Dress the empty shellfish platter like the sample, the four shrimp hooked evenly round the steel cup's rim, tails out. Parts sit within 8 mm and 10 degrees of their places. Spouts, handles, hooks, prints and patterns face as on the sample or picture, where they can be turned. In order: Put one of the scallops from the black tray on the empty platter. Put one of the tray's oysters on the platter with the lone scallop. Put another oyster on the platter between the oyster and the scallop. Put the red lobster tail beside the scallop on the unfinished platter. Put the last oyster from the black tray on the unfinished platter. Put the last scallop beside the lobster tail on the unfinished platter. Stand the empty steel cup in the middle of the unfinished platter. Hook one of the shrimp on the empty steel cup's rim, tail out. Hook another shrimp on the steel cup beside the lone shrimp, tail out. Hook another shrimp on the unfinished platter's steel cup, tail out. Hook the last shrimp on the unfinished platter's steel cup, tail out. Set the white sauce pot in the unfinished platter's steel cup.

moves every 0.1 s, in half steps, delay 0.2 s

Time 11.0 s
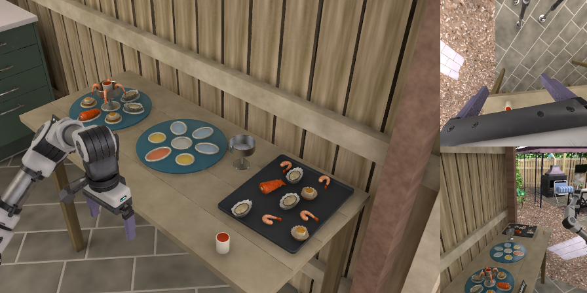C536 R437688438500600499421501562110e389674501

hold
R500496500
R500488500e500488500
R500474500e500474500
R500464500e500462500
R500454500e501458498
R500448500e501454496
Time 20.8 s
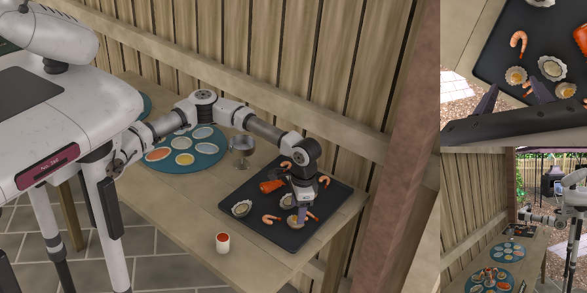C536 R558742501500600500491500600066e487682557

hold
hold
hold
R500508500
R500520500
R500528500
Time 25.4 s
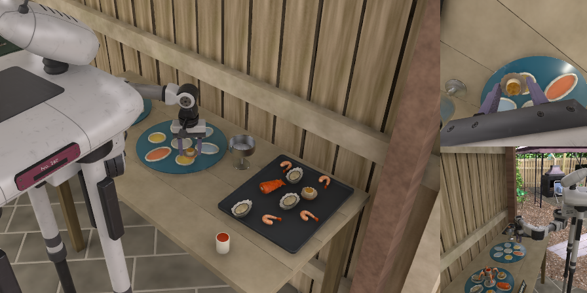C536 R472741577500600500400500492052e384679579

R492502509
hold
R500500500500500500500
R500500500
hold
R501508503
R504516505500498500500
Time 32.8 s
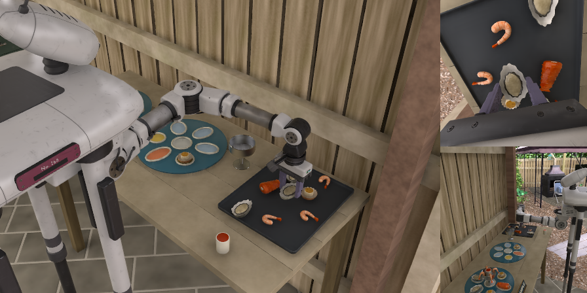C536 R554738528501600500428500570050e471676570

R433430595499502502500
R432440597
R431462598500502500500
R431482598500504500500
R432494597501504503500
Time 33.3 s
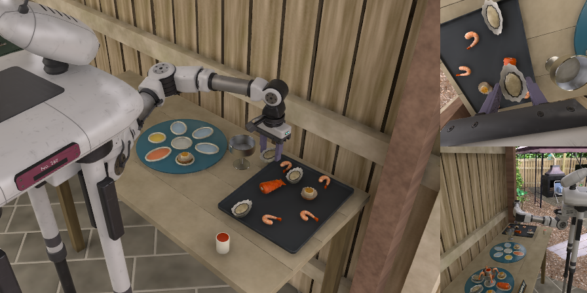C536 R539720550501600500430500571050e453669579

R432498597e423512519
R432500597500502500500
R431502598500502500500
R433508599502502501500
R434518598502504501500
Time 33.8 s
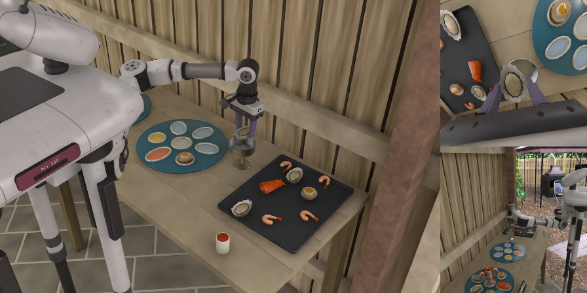C536 R520718576500600500432500573050e430671585

R432536597
R431552598500502500500
R431562598500502500500
R432566597500502500500
R438562591502502501500
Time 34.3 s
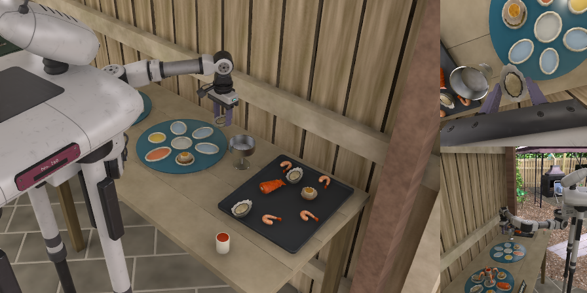C536 R501726603500600500434500575050e412676586

R446554579502502501500
R463536553
R480520527
R492506512
hold
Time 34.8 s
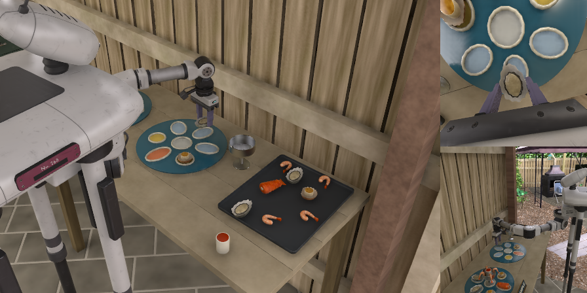C536 R486741625500600500435500576050e404684585

hold
hold
R501500498
hold
R501500498
R501500498
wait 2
R500510500500502500500
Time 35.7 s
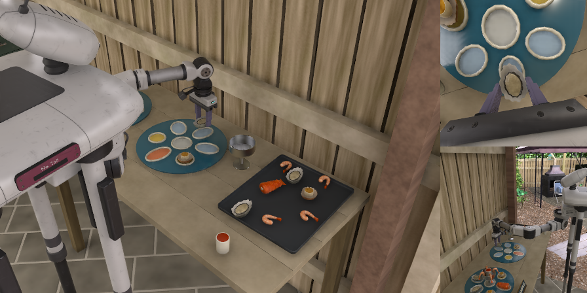C536 R485742627500600500435499576050e404684585

R499518497
R499524497498500499500
R499526497
R498526499
R498524499
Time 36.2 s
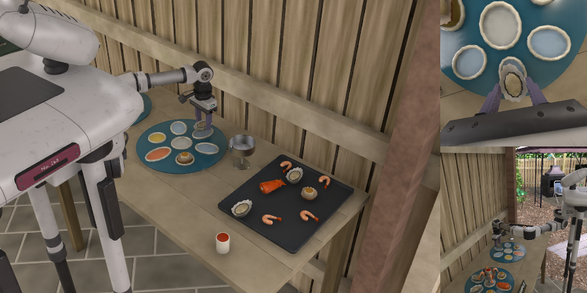C536 R485746626500600500435500576050e404686585

R500518500
R500512500500500500510
R500506500500500500509
hold
hold
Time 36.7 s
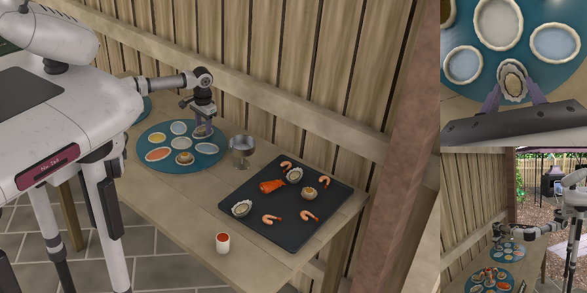C536 R485751626500600500435500576050e403689585

hold
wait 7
R499492502
R499480502
R500460500
R505440496
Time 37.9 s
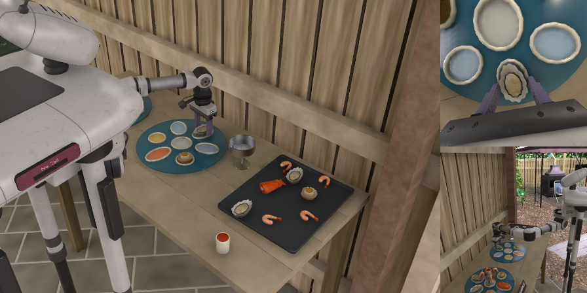C536 R485751626500600500435500576059e403689585

R521428483500498500500
R537424465500496500500
R558424447500494500500
R575426432499492502500
R582434425499490502500
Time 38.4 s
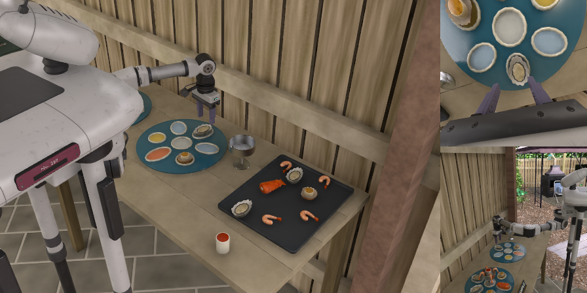C536 R489734622501600500434500575059e406680585

R584446423500490500500
R584468423500490500500
R585488421500490500500
R584498423500492500500
R584502423500492500500
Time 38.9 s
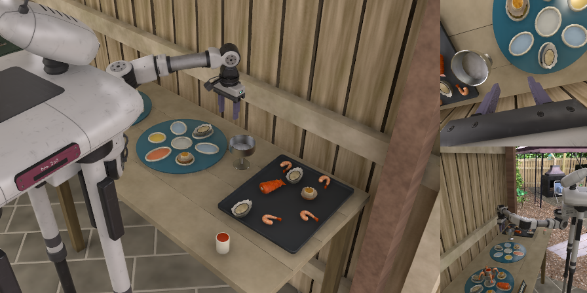C536 R513718600500600500427500569059e426671585

R584510423501490498500
R584522423501490498500
R584540423498492499500
R584556423498492499500
R584566423500490500500
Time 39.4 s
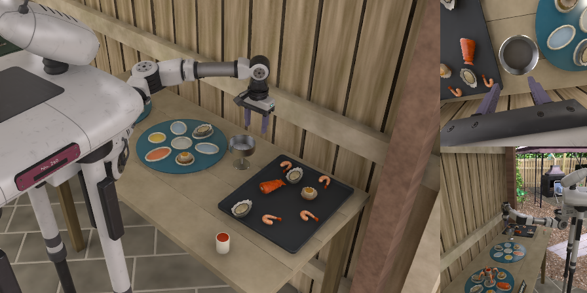C536 R534721581500600500422499563059e444671582

R582568425501490498500
R578564429501492498500
R568556437501492498500
R545538457
R523520479
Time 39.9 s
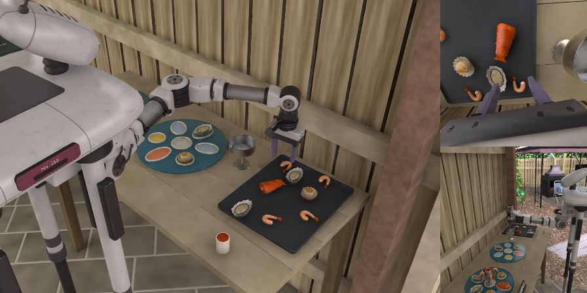C536 R558739559499600500416499555059e471680571

R509506494
hold
R500500500
hold
R500502500500498500500
R502508501
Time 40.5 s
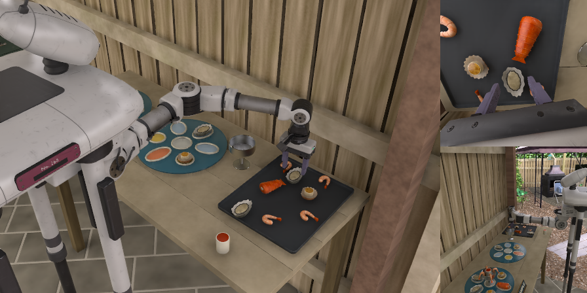C536 R563743554500600500416500554059e474682569

R504518505
R507524507498498499500
R507528507
R505526503
R500524500500500500497
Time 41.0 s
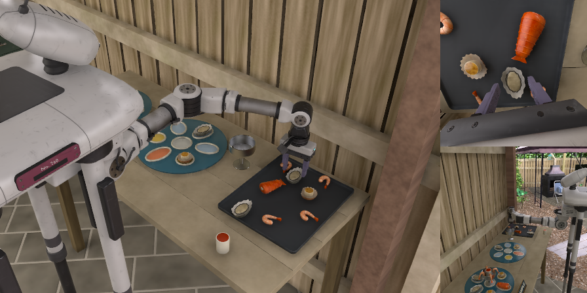C536 R564747555500600500415500553059e474684569

R500518500500500500496
R500512500
R501506498500500500497
hold
R500500500500500500497
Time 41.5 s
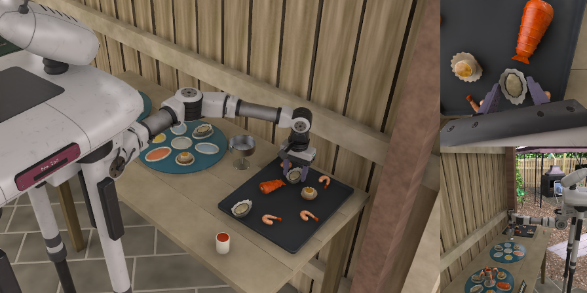C536 R565752556500600500415500552055e475687568

hold
hold
hold
R500492500
R500480500
R499458502500498500500e496486502
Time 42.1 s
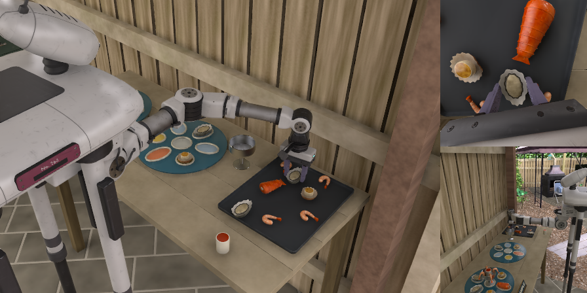C536 R565753555500600500415500552050e475687568

R495438504500496500500
R480428513500486500500
R461424523500472500500
R437422538500458500500
R419422547499446502500
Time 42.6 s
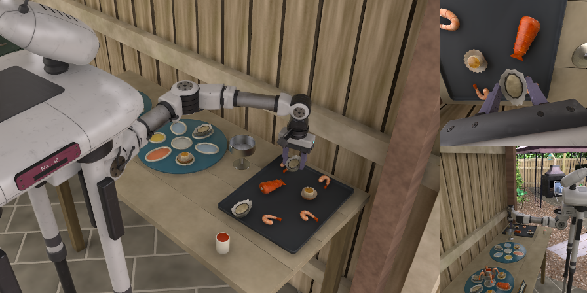C536 R561738557500600500411500545050e472681570

R410430554499438502500
R408442553500436500500
R408462553500438500500
R408482553499438502500
R407496554499438502500
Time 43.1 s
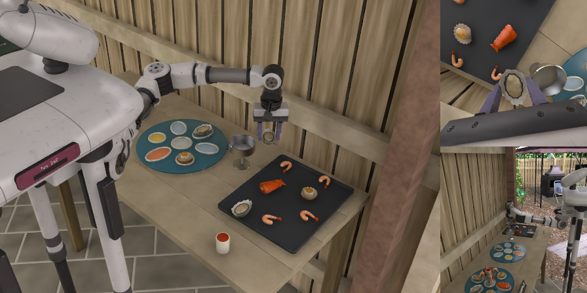C536 R536719572501600500401501488050e446669581

R410500554499438502500
R410506554501438503500
R408516553502438501500
R408536553500438500500
R411552552500438500500
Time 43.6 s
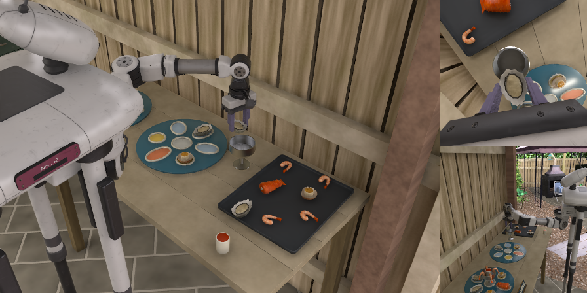C536 R514719585500600500421500439050e426667584

R418562549499442502500
R428566541499450502500e431530496
R449562527500466500500e452534497
R473554516500482500500
R490536505
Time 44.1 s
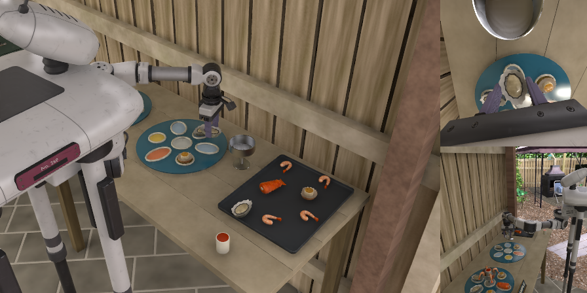C536 R492735598500600500462500407050e404672584

R497520501
hold
hold
hold
R502510501
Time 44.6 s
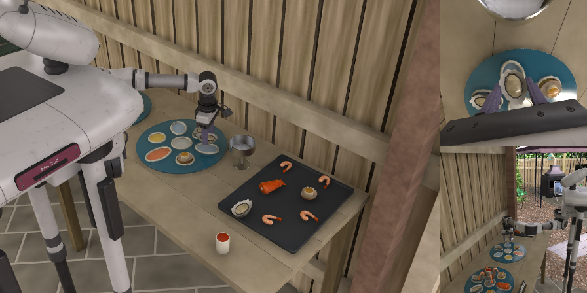C536 R490742599500600500466500406050e400676584

R502518501
R502526504
R502528504
R502526501
R500522500501498498500
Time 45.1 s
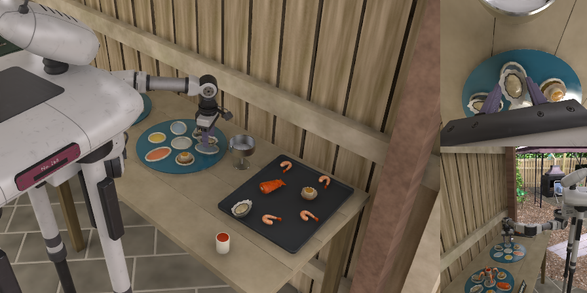C536 R490746599500600500466500406050e401678584

R500516500
R500512500500500500509
R500506500
hold
hold
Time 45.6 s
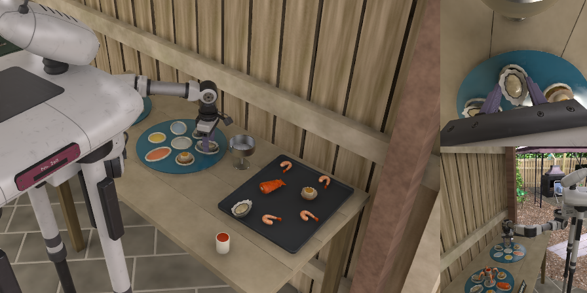C536 R490751599500600500467500406050e401681585

hold
hold
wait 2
R500492500
R500482500
R501460498
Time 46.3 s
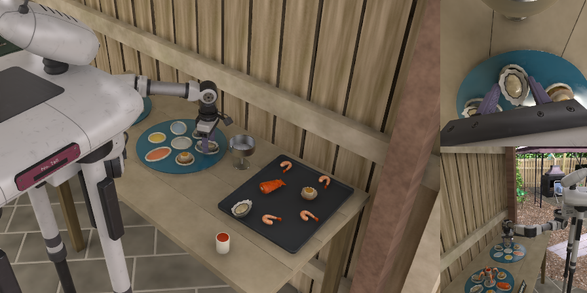C536 R490751599500600500467500406059e401681585

R505440496500498500500
R515428484500492500500
R532424466500486500489
R550424445500478500500
R565426430500472500500
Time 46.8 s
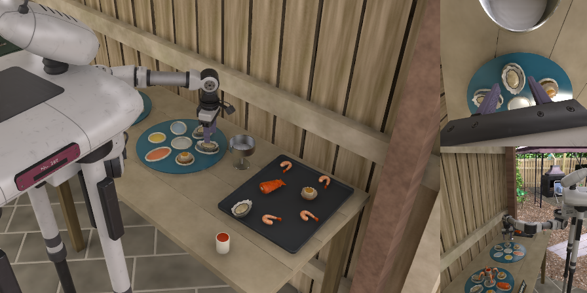C536 R493737597500600500471500404059e402674584

R569436423500468500500
R570448422500468500500
R571470420500468500500
R573490421500466500500
R572506423500466500500
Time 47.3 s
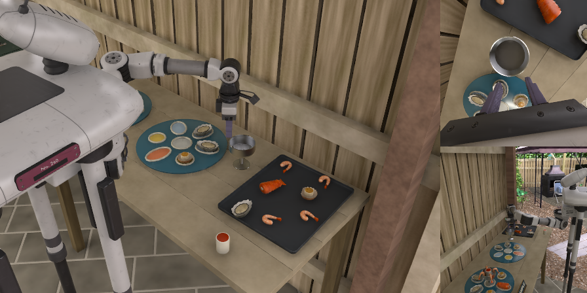C536 R512719575500600500501500400048e422661583

R570516422500468500500
R571534420500468500500
R570550422500468500500
R564562427498470499500
R558566437499474497500
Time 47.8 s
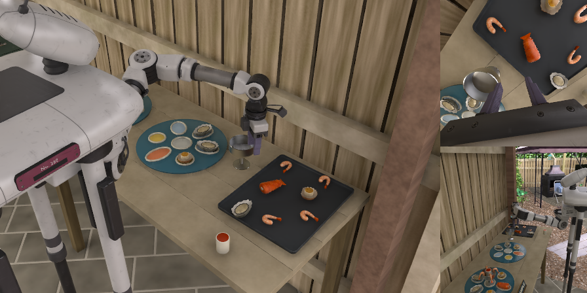C536 R532726553499600500531501405048e446661579

R540564457501482498500
R520556477
R507536493500496500500
R501518498
R500506500
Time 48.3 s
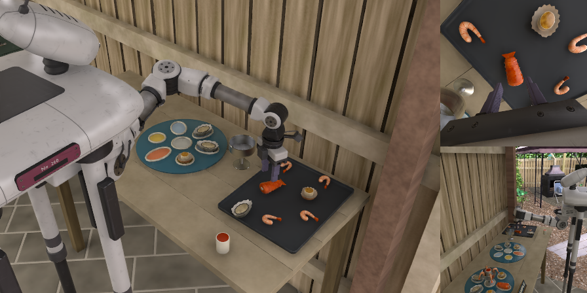C536 R542741543499600500545500411048e459667576

R500502500
hold
hold
R502510501
R505520503
R508528505498500499500
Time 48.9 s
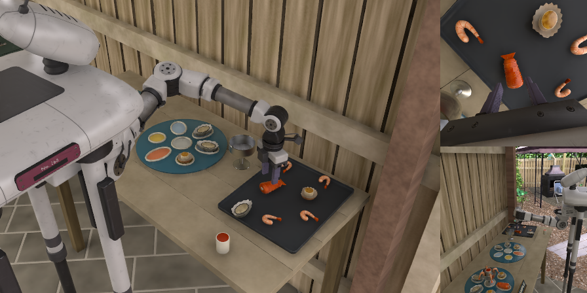C536 R542742543500600500545500411048e459668576

R508532505
R505530503
R503526499501500498497
R501520498
R500514500
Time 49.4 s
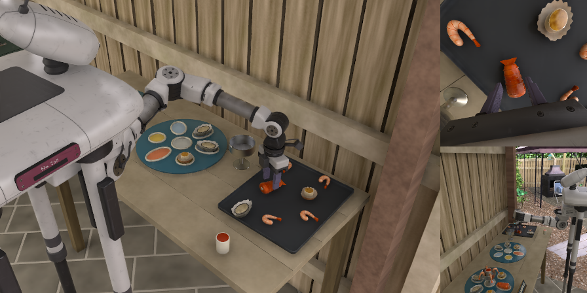C536 R543749544500600500545500411048e460672576

R500508500500500500496
R500502500
R500500500500500500497
hold
R500500500500500500497
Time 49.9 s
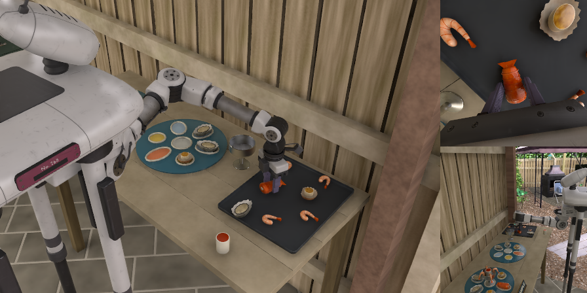C536 R544753544501600500545500411044e461674576

hold
hold
hold
R500492500500500500497
R499480502500500500496
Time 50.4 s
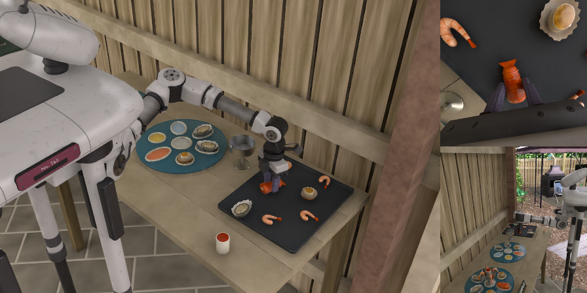C536 R544753544501600500545500411038e461674576

R499460502
R495440504
R476428511500498500500
R454424523499496502500e444462516
R427422536499494502500e419460521
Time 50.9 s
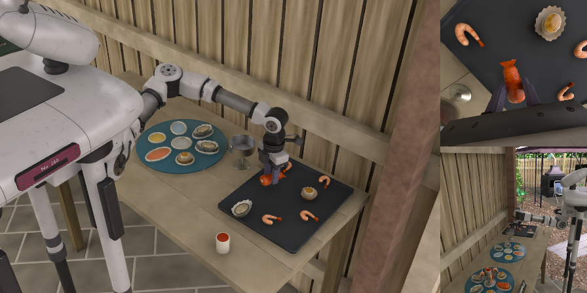C536 R542742545501600500545500411035e459669576

R406424546500494500500e395456522
R395430551500494500500e384462517
R393440550499494502500e382488516
R393462550499492502500e385514516
R392482552499492502500e385518508
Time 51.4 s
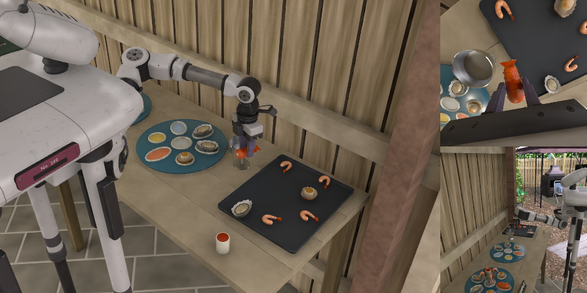C536 R519722556501600500550500413035e435658581

R392494552499494502500
R393500550499494502500
R393510550499492502500
R393520550499492502500
R393536550502492501500
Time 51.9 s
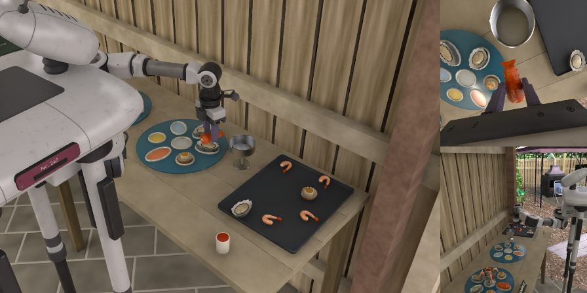C536 R490719569501600500556499417035e403661581

R393552550502494501500
R395562551499494502500
R396566549499492502500
R403564546500494500500e421544453
R414556540500494500500
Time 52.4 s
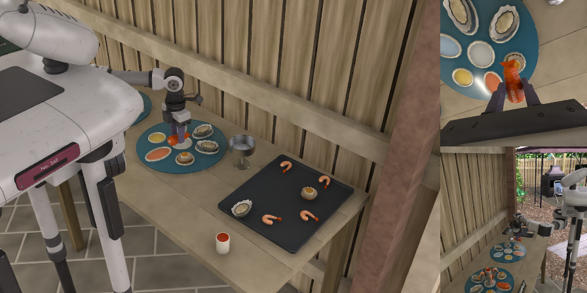C536 R458733585500600499562500422035e368670569

R442538527
R470518514
R490506505
hold
hold
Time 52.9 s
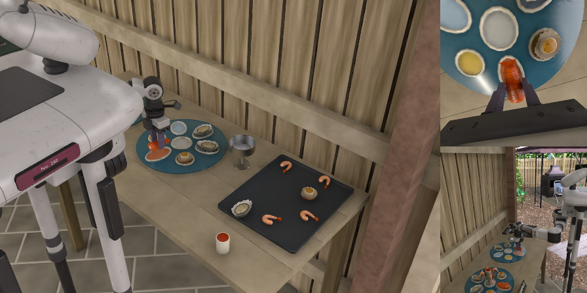C536 R444742591500600499564499423035e358676562

R501508503
R499518504
R498524503
R498526503502502501500
R499524502
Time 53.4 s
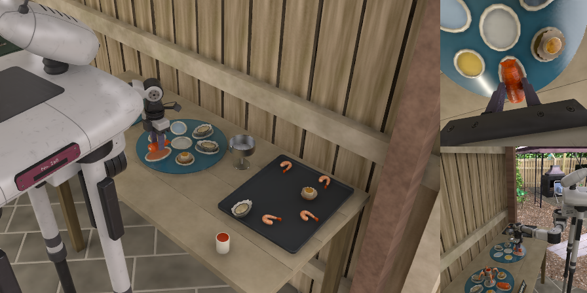C536 R444745592500600499564500423035e359677562

R500522500
R500516500501500498500
R500512500501500498513
R500506500500500500500
hold
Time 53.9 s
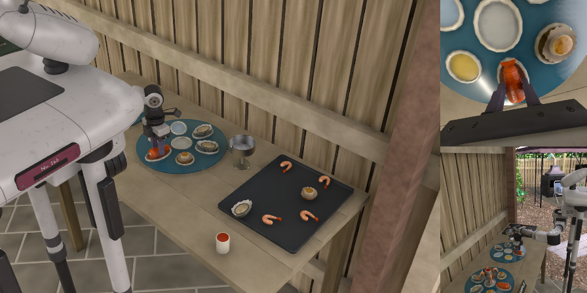C536 R443751592500600501564500423035e358680562

hold
hold
hold
R500492500
R500482500
R500462500
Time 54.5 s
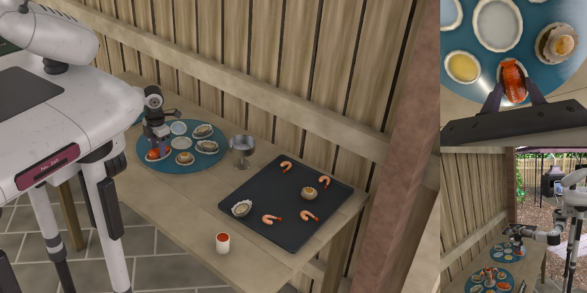C536 R444751592500600500563500423048e359680562

R503444495
R518444480500498500500
R534456462500496500512
R554476442
R567492427500496500500
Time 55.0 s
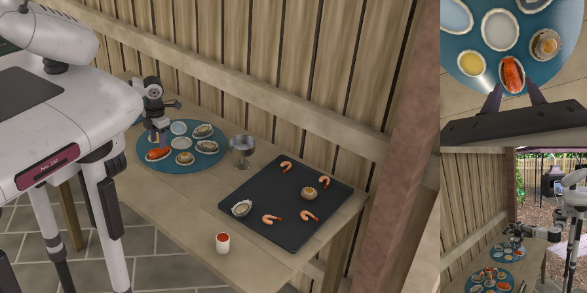C536 R445740590500600501564500423048e359675562

R574500419500494500500e560496544
R576500416498494499500
R576500416498494499500
R575500418
R575500418500496500500
